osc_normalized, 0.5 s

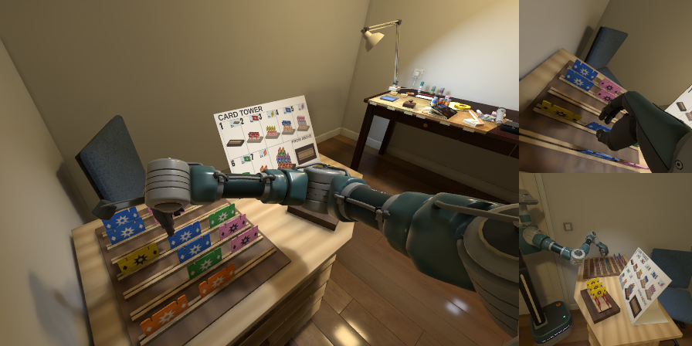R 593 -265 111, 0 -1 -100, 78 -63 1, 16, tips 15 31 124, 23 62 126, 7 63 125, -10 40 66, -21 39 60. Base. Camera 253 30 544, 29 -78 -56, -93 -36 2

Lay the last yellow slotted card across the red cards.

[0.277, 0.351, -0.083, 0.012, 0.016, 0.222, 0.66, 0.000, 0.000, 0.000, 0.000, 0.000, 0.000, 0.000, 0.000, 0.000, 0.000, 0.000, 0.000, 0.000, 0.000, 0.000, 0.000, 0.000, 0.000]
